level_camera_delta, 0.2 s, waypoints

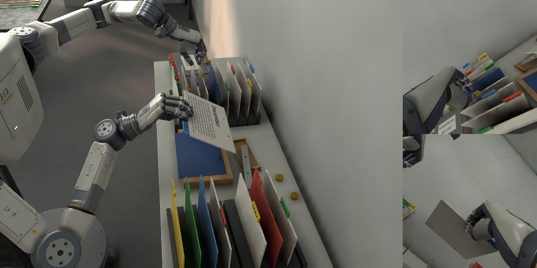R -37 588 777, 94 30 13, 27 -94 23, 0, tips 17 41 124, 21 55 126, 4 52 125, -12 50 121, -27 48 109. L -21 595 1076, 17 98 3, -97 17 -15, 10, tips 15 -34 124, 21 -60 125, 4 -59 125, -12 -60 122, -28 -62 109. Base. Camera 818, 0 65 76, 100 0 0

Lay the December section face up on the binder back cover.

R481535525502501484501t502536480i498476487m500489494r500497498l500500500 L500500500500500500499t500500500i500501499m500501501r500500500l500501500 B500500500
